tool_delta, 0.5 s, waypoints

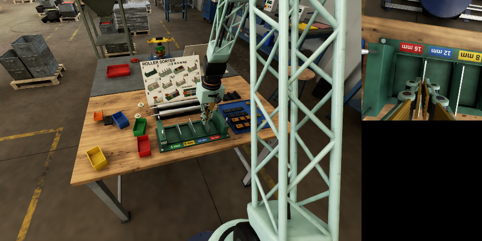R 143 651 651, 0 100 0, -97 0 -26, 1. Base. Head -15 45. Camera 738, 0 71 71, 100 0 0

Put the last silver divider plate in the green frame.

R500501509500500500499 E500500
